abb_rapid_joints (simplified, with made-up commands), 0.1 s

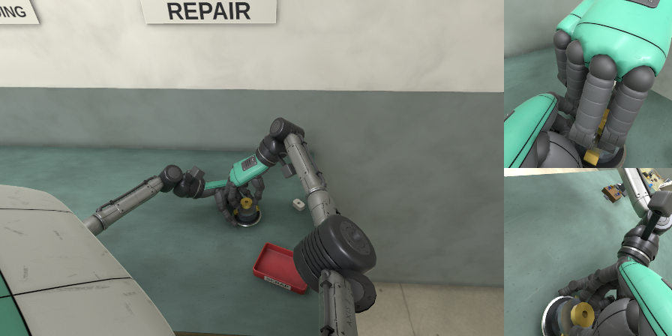R joints 79 12 -54 35 90 -91 -86, 611 -91 65, 0 0 -100, -24 97 0, 30, tips 16 23 125, 24 69 125, 6 68 125, -10 40 63, -21 40 57. L joints 69 7 -65 40 109 -49 -11, 616 -82 14, -37 -60 -71, -85 52 0, 47, tips 16 -6 124, 15 -91 126, 6 -45 63, -10 -43 56, -22 -42 51. Torso joints 240. Base. Camera 41 -168 687, 75 8 -66, 8 -100 -2
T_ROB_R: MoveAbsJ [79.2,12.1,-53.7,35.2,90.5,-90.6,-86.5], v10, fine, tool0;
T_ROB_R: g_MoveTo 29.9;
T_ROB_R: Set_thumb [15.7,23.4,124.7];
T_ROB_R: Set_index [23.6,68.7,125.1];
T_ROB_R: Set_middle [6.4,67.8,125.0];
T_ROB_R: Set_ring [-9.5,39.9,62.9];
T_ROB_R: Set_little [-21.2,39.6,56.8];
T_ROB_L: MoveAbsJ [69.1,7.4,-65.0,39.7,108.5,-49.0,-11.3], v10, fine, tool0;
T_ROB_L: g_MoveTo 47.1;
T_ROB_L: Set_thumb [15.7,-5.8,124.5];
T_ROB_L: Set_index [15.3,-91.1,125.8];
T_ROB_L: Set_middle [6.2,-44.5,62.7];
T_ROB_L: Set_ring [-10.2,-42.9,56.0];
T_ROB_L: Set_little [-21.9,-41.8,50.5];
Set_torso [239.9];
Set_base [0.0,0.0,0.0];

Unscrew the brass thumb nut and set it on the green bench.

T_ROB_R: MoveAbsJ [79.2,12.1,-53.7,35.3,90.4,-90.6,-86.4], v10, fine, tool0;
T_ROB_R: g_MoveTo 35.3;
T_ROB_R: Set_thumb [15.7,20.7,123.7];
T_ROB_R: Set_index [23.6,71.1,125.1];
T_ROB_R: Set_middle [6.4,71.5,125.0];
T_ROB_R: Set_ring [-9.6,40.0,63.2];
T_ROB_R: Set_little [-20.4,39.5,55.9];
T_ROB_L: MoveAbsJ [69.2,7.4,-65.1,39.7,108.5,-49.1,-11.1], v10, fine, tool0;
T_ROB_L: g_MoveTo 32.0;
T_ROB_L: Set_thumb [17.4,-32.9,121.5];
T_ROB_L: Set_index [16.9,-64.2,124.6];
T_ROB_L: Set_middle [6.2,-44.1,63.4];
T_ROB_L: Set_ring [-10.6,-42.4,55.8];
T_ROB_L: Set_little [-21.5,-41.8,50.4];
